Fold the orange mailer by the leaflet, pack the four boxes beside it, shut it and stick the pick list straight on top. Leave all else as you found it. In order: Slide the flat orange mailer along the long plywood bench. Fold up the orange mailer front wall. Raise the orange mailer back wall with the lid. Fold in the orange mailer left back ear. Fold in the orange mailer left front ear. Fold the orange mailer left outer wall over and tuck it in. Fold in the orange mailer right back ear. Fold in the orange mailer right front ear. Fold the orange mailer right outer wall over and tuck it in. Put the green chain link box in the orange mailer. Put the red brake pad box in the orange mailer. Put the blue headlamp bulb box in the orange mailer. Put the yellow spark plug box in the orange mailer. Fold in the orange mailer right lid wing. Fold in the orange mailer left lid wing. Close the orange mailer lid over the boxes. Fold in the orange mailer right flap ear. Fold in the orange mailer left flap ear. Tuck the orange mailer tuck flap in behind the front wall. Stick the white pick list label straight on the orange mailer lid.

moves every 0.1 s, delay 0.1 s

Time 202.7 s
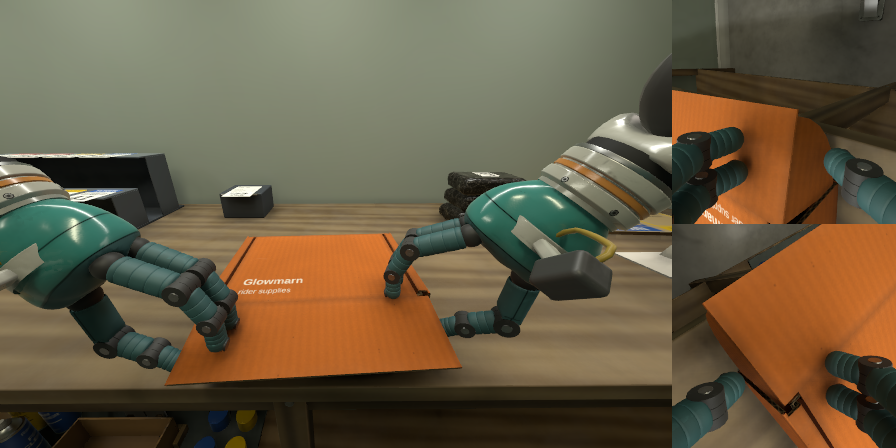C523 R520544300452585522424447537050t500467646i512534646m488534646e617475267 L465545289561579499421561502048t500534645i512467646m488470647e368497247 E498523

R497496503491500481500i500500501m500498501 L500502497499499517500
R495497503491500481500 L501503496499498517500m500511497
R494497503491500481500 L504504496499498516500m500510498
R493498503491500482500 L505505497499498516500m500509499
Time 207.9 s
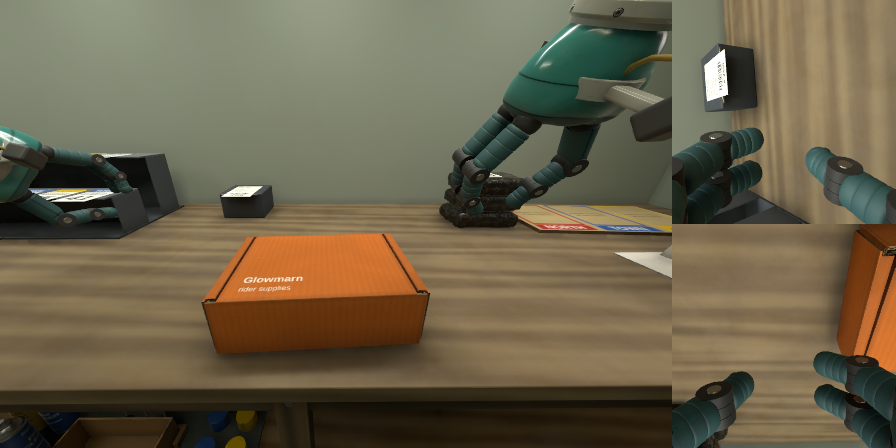C523 R543520315499591541400501496037t500473645i512526647m488527647e613454269 L400527346528557577495581442026t500522646i512479647m488479646e358482232 E498523

L479501516504490491500
R500500500
L498500501
hold
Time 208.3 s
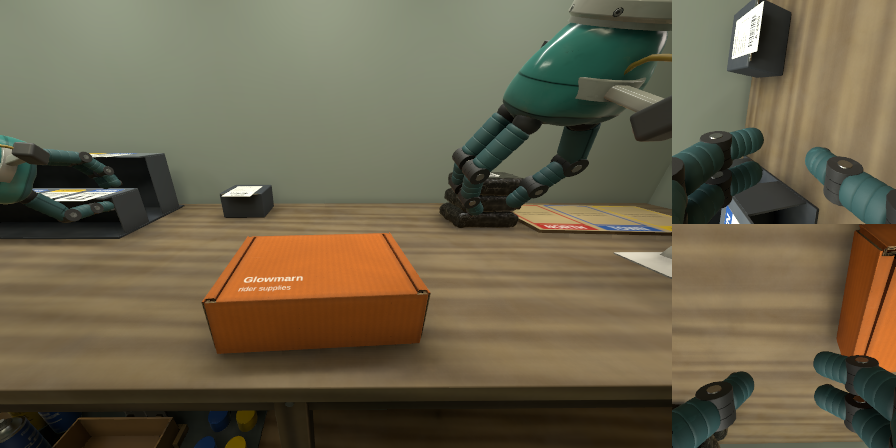C523 R543519315499591541400501496037t500473645i512526647m488527647e613454269 L393527352524551583510583446026t500522646i512479647m488479646e359484233 E498523

hold
B502499493
B505498477
B509496459
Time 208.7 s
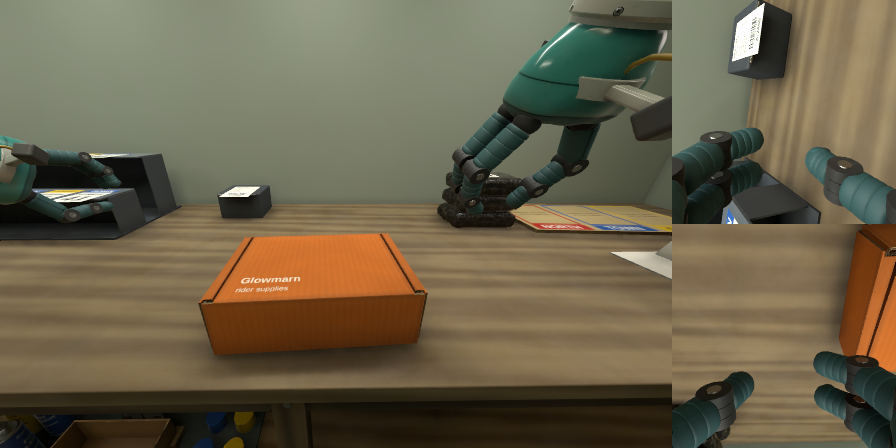C523 R543519315499591541400501496037t500473645i512526647m488527647e613454269 L393527352524551583510583446026t500522646i512479647m488479646e359485233 E498523

B513495447
B514494445
B512495451
B508497465
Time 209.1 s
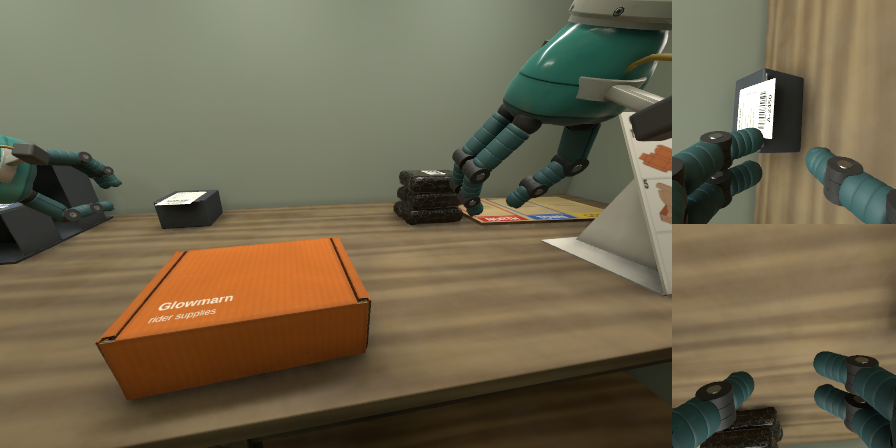C523 R543520315499591541400500496037t500473645i512526647m488527647e613454268 L393528352524551583510583446026t500522646i512479647m488479646e359484232 E498523

B503499483
hold
hold
hold
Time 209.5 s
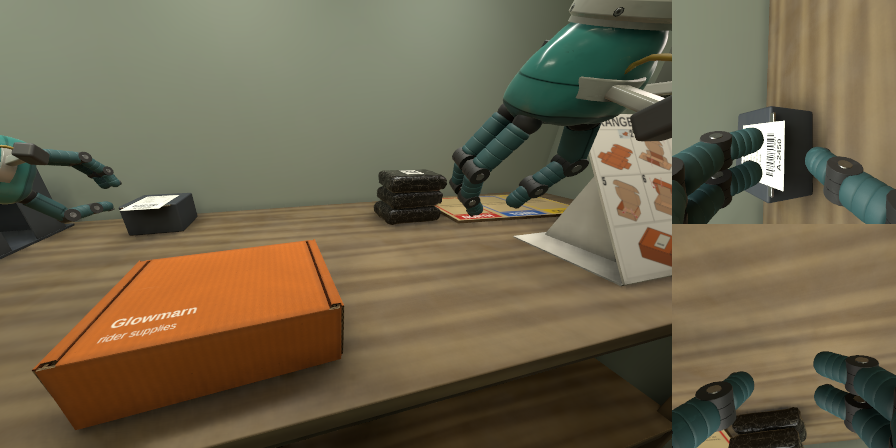C523 R543519315499591541400500496037t500473645i512526647m488527647e613454269 L393527352524551583510583446026t500522646i512479647m488479646e359485233 E498523

hold
L498509509507500501500t500496500i500504500m500503500
L496517517515500503500t500496499i500503499m500502500
L495522520517501503500t500488496i500509497m500508498
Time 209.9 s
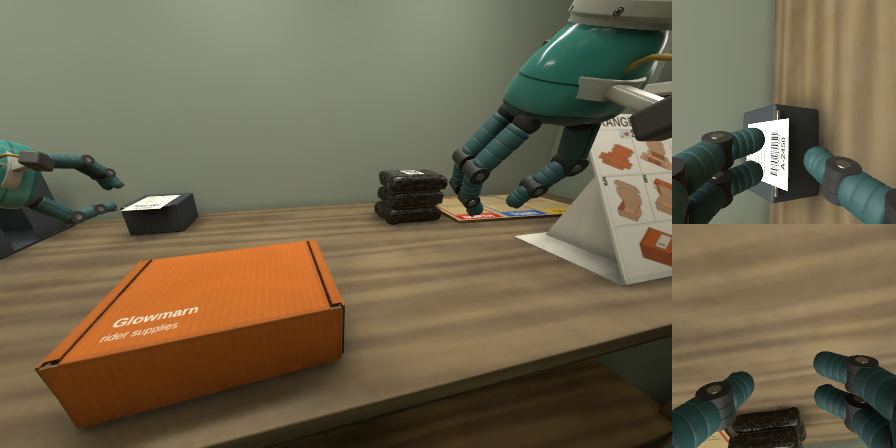C523 R543520315499591541400501496037t500473645i512526647m488527647e613454269 L392531356523542588508589455021t500519645i512481647m488481646e360492233 E498523

L495521520517501503500t500497499i500503499m500502499
L495521520517500503500t500492497i500507498m500506498
L495519520516500503500t500505502i500497501m500499501
L495514519514500503500
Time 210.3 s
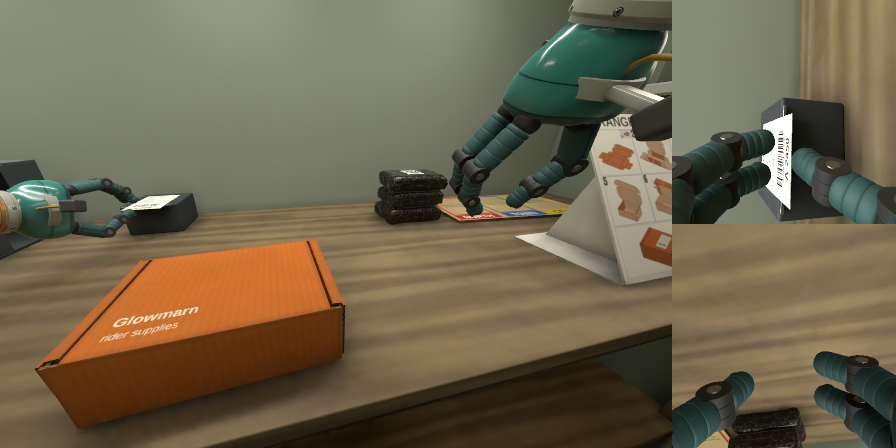C523 R543520315499591541400501496037t500473645i512526647m488527647e613454269 L390539365523520595504598478009t500513643i512487645m488485645e367507238 E498523

L496509518511500502500i500496502
L497506516508500502500t500502501
L497503515506499501500
L498502509504499500500
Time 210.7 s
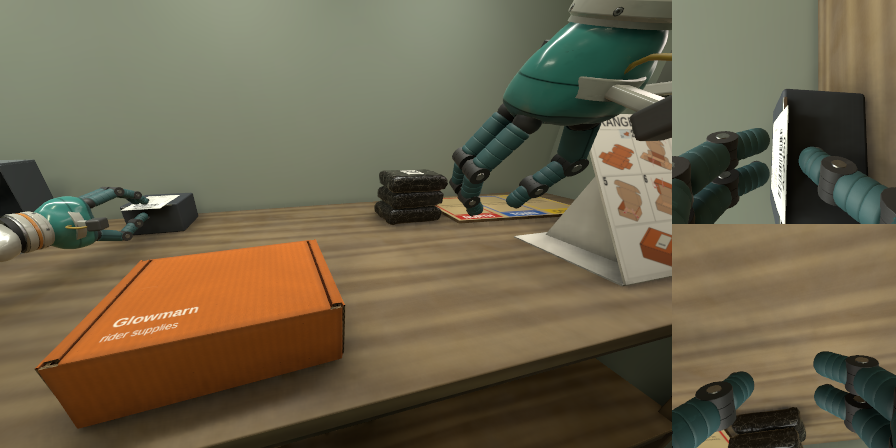C523 R543520315499591541400501496037t500473645i512526647m488527647e613454269 L388541372522508597501600492018t500518645i512483647m488484646e373511245 E498523

hold
hold
hold
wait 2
L499502503t500495500i500506500m500504500
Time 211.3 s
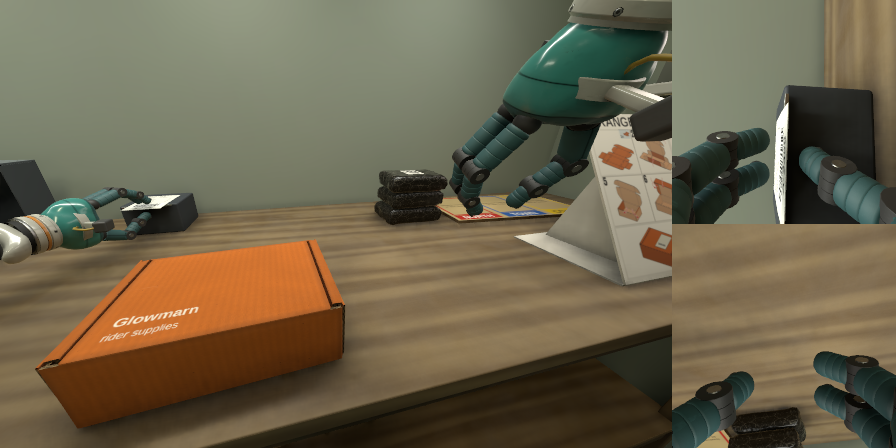C523 R543520315499591541400501496037t500473645i512526647m488527647e613454269 L388541373522506597502600493018t500518645i512483647m488484646e374512245 E498523

L499503504
L500501503t500495500i500506500m500504500
Lt500495500i500506499m500504500
Lt500495500i500506500m500504500
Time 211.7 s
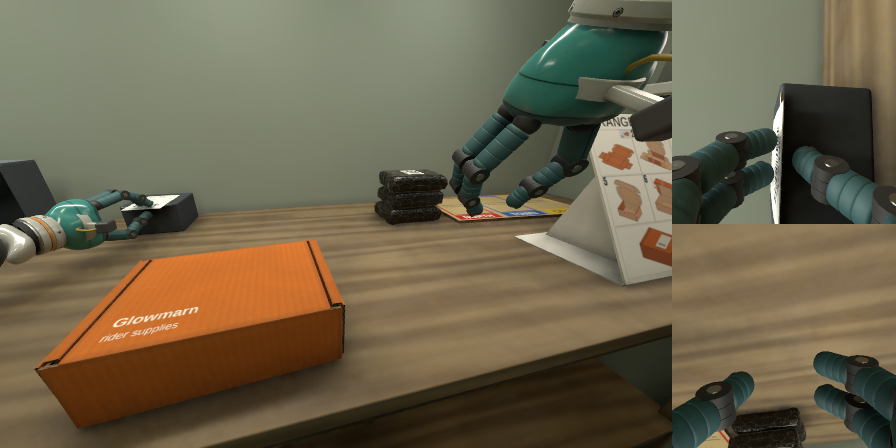C523 R543520315499591541400501496037t500473645i512526647m488527647e613454269 L388542374522506597502600493008t500513645i512489647m488487646e375512247 E498523

Lt500495500i500505500m500504500
Lt500495500i500500499m500504500
Lt500496500i500499499m500504500
Lt500499500i500502499m500501500
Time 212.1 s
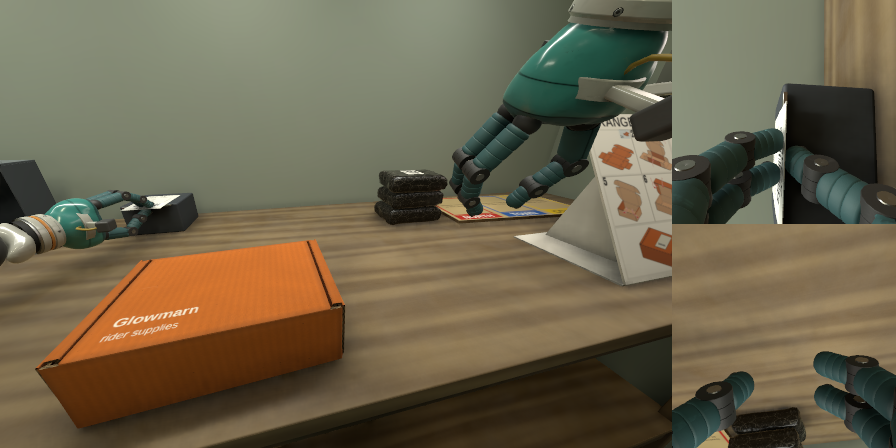C523 R543520315499591541400501496037t500473645i512526647m488527647e613454269 L388542374522506597502600493000t500507646i512491647m488491647e375512247 E498523

Lt500492496i500510497m500507497
Lt500483490i500517493m500514493
Lt500477485i500521490m500519490
Lt500478486i500519490
R499499502 L500500498i500520490
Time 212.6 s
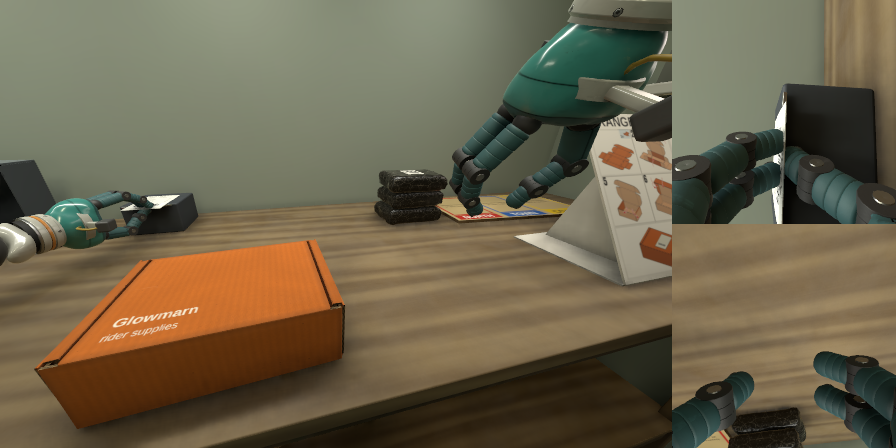C523 R543520315499591541400501496037t500473645i512526647m488527647e613454269 L388542374522506597502600493000t500505645i512494646m488493646e375512247 E498523

R495497511496501500500 L501498492
R491494522492502500500 L503494484
R488492527491502501500 L505488477499501501500
R488492527491502501500 L504479478498500500500
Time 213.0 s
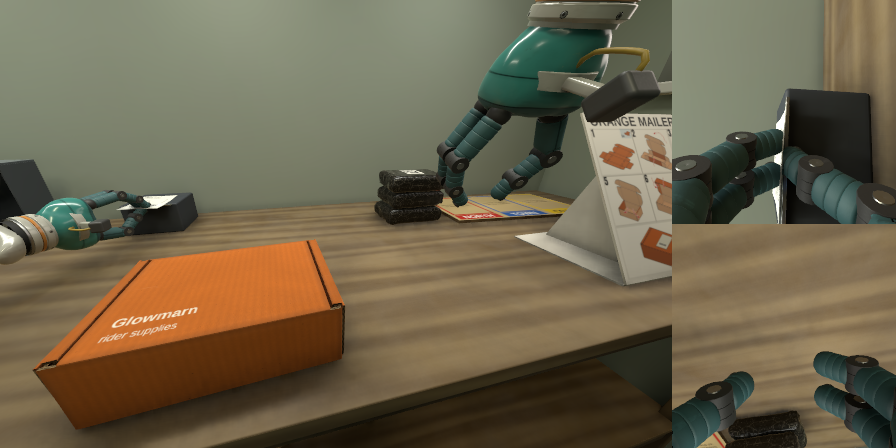C523 R539517323499595532400499498037t500473645i512526647m488527647e608454274 L389539368522507597501600492000t500504644i512493646m488493646e371513240 E498523

R489493527491502500500 L504471481496500499500
R489494528491502500500 L505466482495500499500
R489494528491502500500 L511463482494500498500
R489494528491502500500 L519467480494499498500
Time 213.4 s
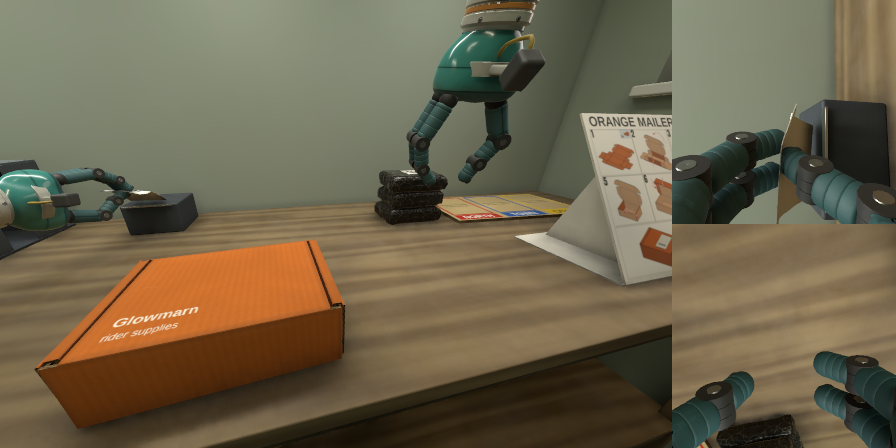C523 R535515334499598518400499501037t500473645i512526647m488527647e597455283 L392526360522514596503599485000t500505644i512494646m488493646e367512230 E498523

R489493528491502500500 L530474480495498499500
R489494528491502500500 L539483480495498499500
R489494528491502501500 L543486480495497499500
R490494526492502501500 L541488481496497499500e519523503
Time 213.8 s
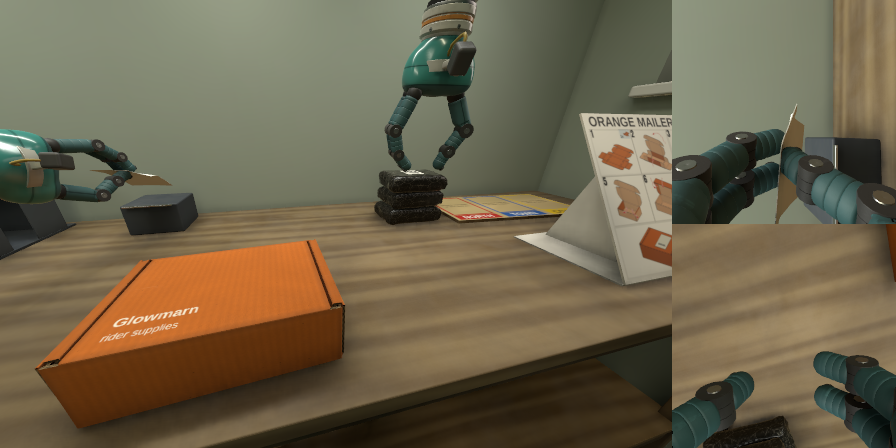C523 R530512346498600504400498504037t500473645i512526647m488527647e582457290 L408517351519522596505597477000t500505644i512494646m488493646e374524226 E498523

R494496516496502500500 L525493488498498499500
hold
L501500500
hold
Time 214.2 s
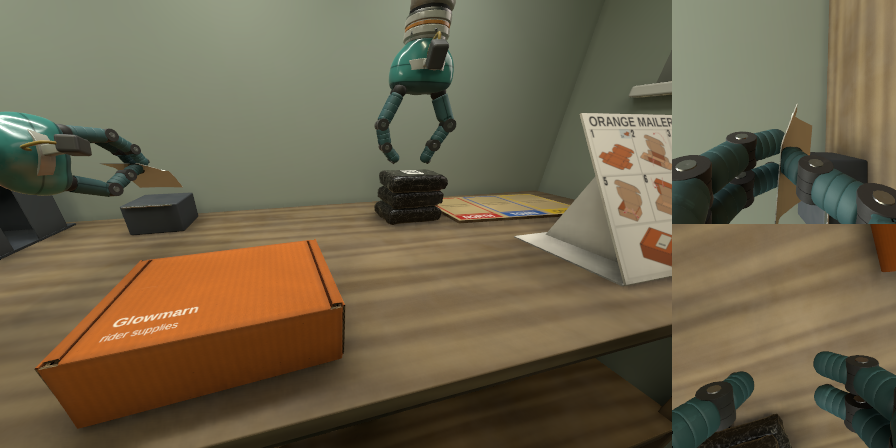C523 R528511350498600500400498506037t500473645i512526647m488527647e576457292 L414515347518523596506597475000t500505644i512494646m488493646e377527227 E498523

R500501501500500500500
L502500502 B499500501
L504500505500501500500 B498500504
L506500508 B496500507
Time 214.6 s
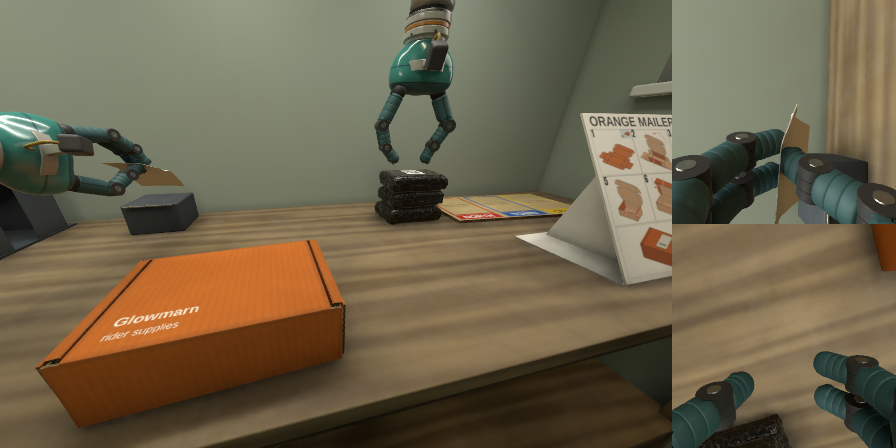C523 R528511350498600500400498506037t500473645i512526647m488527647e576457292 L415515348519523595506597475000t500505644i512494646m488493646e377527228 E498523

L508500510500502500500 B494500509
L511500513499503500500 B493500511
L513500515500503500500t500480488i500521489m500518491 B492500513
L515500518500503500500 B490500515
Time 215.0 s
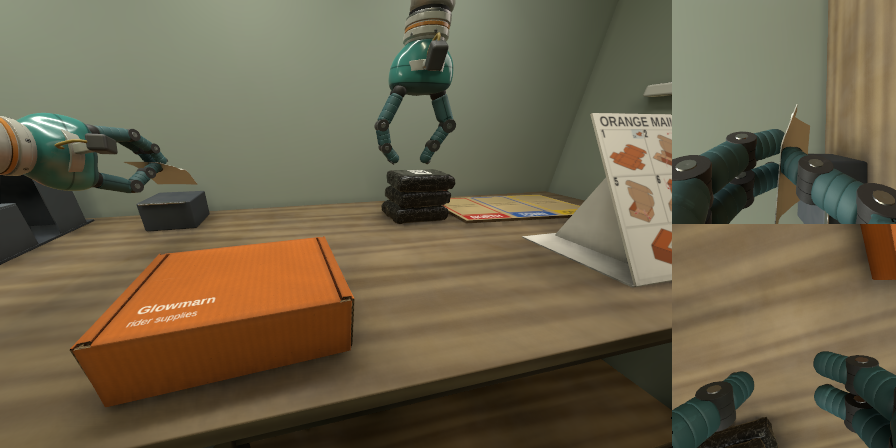C523 R528511350498600500400498506037t500473645i512526647m488527647e576457292 L420515354522523595505597475000t500505644i512494646m488493646e379527234 E498523

L518500520500503500500 B489499517
L520499521500504500500 B488499519
L522500522500504500500 B487500520
L523500523500504500500 B487500521
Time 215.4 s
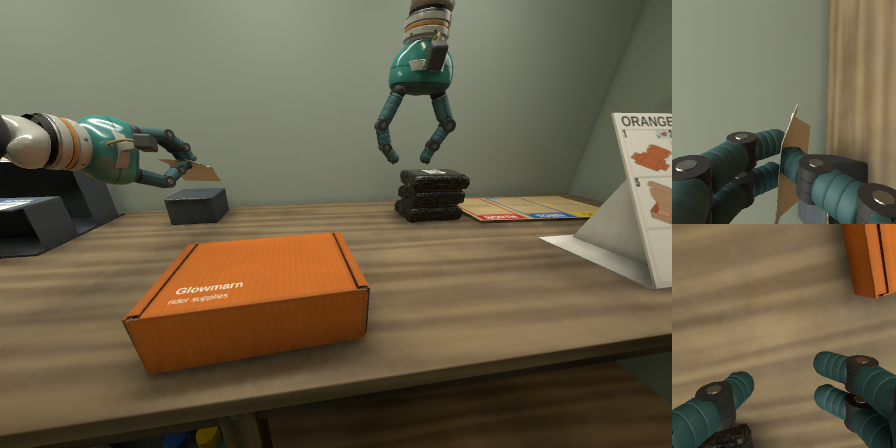C523 R528511350498600500400498506037t500473645i512526647m488527647e576457292 L429515363527524593504597475000t500505644i512494646m488493646e383525244 E498523

L524501524500505500500 B486499522
L525500525500505500500 B486499523
L527500524500505500500 B486500524
L526500523500505500500 B486500523
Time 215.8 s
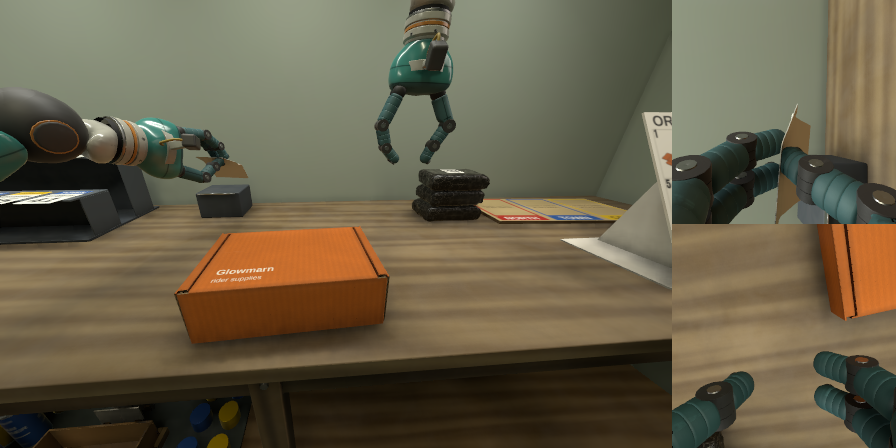C523 R528511350498600500400498506037t500473645i512526647m488527647e575457292 L440515374534523591502597474000t500505644i512494646m488493646e390523256 E498523

L525501523500504500500 B485499523
L526500522500504500500 B486499522
L527499520499505500500 B486500522
L525499519500504500500 B487500520
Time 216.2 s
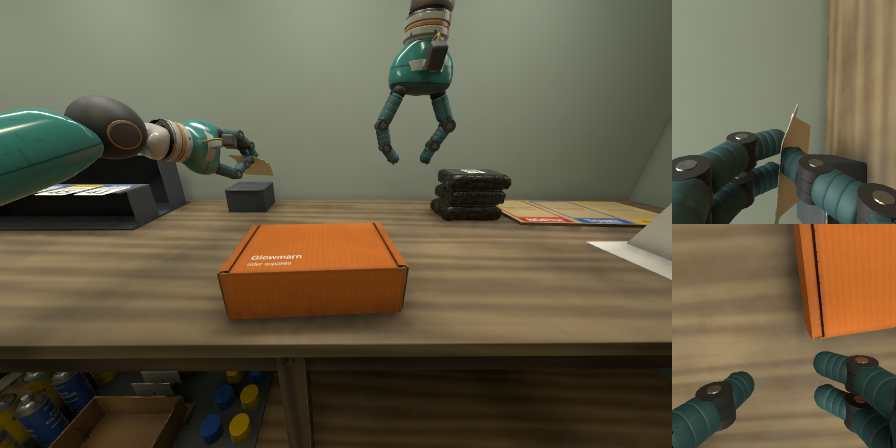C523 R528511350498600500400498506037t500473645i512526647m488527647e575457292 L452515384540524589500597474000t500505644i512494646m488493646e397518266 E498523

L522501517500504500500 B488499519
L521501515500504500500 B490499517
R501500500 L519499514500503500500 B491500516
L517500512500502500500 B491500514
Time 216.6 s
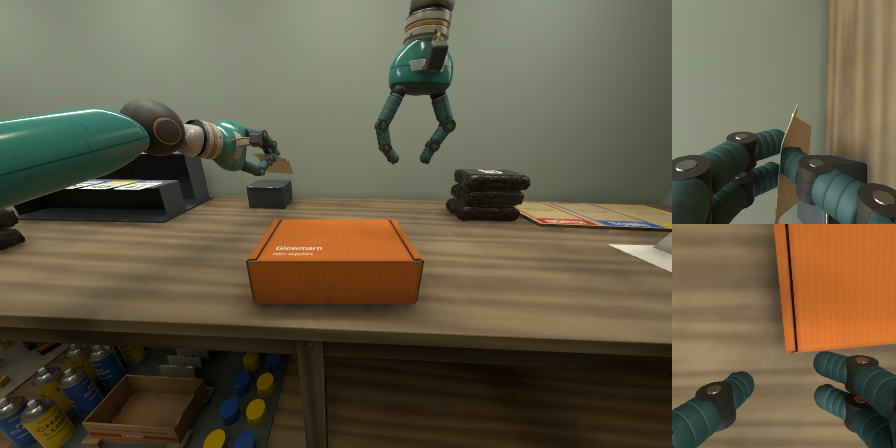C523 R528511350498600500400498506037t500473645i512526647m488527647e576457292 L461515390545523586499597474000t500505644i512494646m488493646e403514273 E498523

L513500510500502500500 B492500511
L511500507 B494500508
L508500505500501500500 B496500506
L505501504 B498500504
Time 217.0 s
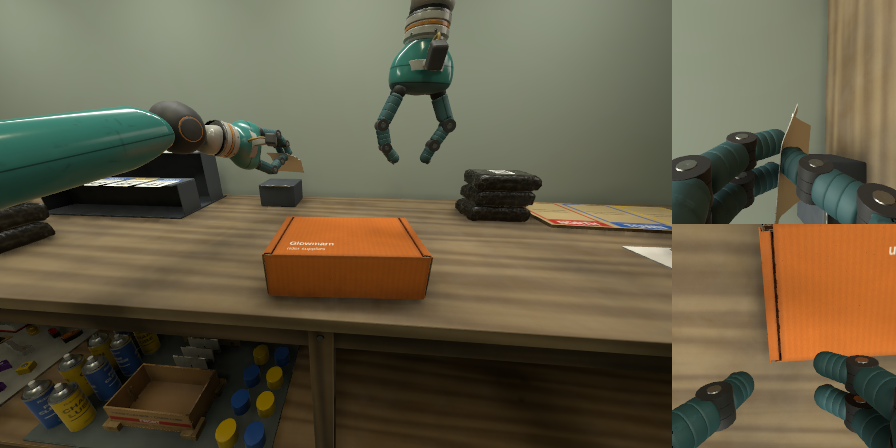C523 R528511350498600500400498506037t500473645i512526647m488527647e576457293 L466515393547523585499597474000t500505644i512494646m488493646e408511276 E498523

hold
hold
hold
L502500497
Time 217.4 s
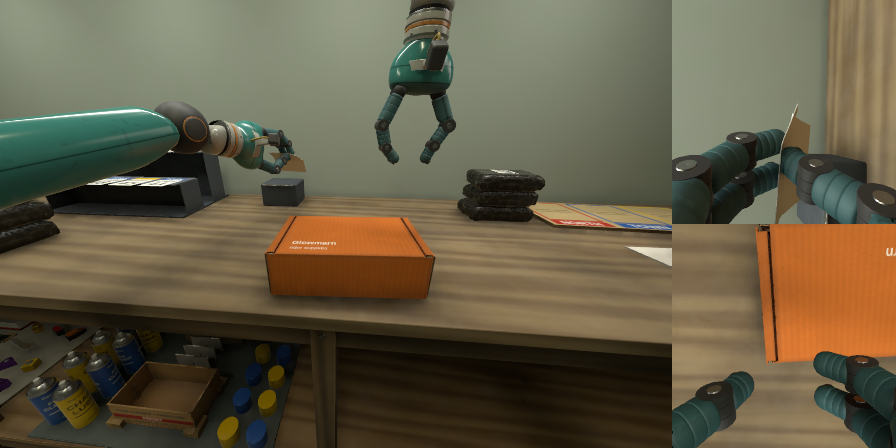C523 R528511350498600500400498506037t500473645i512526647m488527647e576457292 L467515394547523585499597474000t500505644i512494646m488493646e408511277 E498523

L512500483
L522501467
L526500460
L526499459
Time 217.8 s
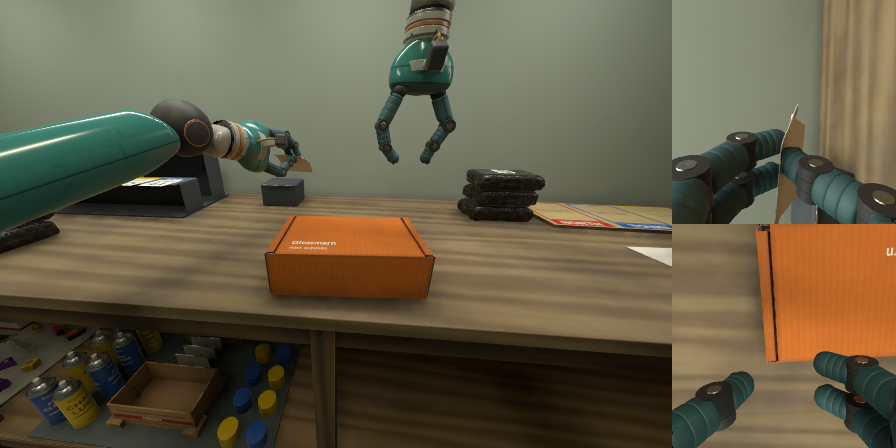C523 R528511350498600500400498506037t500473645i512526647m488527647e576457292 L475515382547524585498597474000t500505644i512494646m488493646e409521270 E498523

L526500460
L526501460
L527500460
L527500459t500481489i500522488
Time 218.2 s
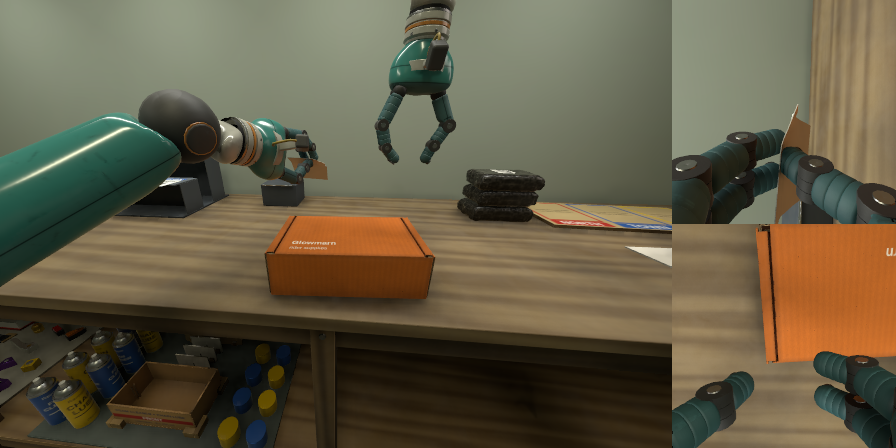C523 R528511350498600500400498506037t500473645i512526647m488527647e576457292 L484515366547524585498597474000t500505644i512494646m488493646e412529264 E498523

L527500459
L527501460
L527501460
L527500460
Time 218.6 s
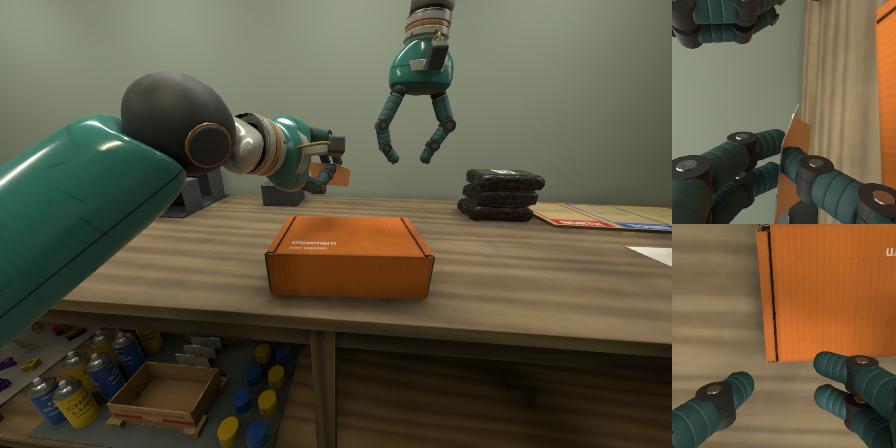C523 R528511350498600500400498506037t500473645i512526647m488527647e576457292 L497515346547524585498597474000t500505644i512494646m488493646e422541254 E498523

L527500460
L525501462
L515500476
L505500492
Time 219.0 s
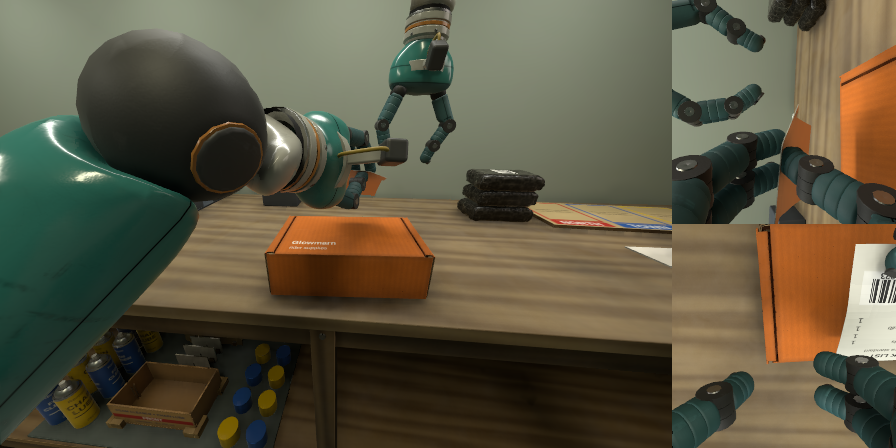C523 R528511350498600500400498506037t500473645i512526647m488527647e576457292 L507515331547524585498597474000t500505644i512494646m488493646e430546247 E498523

hold
L500501501
hold
hold
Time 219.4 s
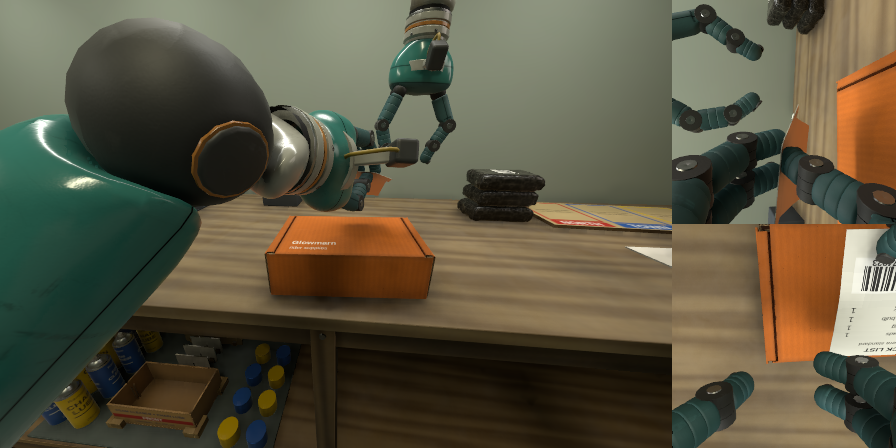C523 R528511350498600500400498506037t500473645i512526647m488527647e576457292 L507515331547524585498597474000t500505644i512494646m488493646e430546246 E498523

R485510500 L500508506494500495500
R470521500 L501517511488500492500
R465526499 L500521512488500494500e501498505
R468525499 L500519508491500498500e499497505
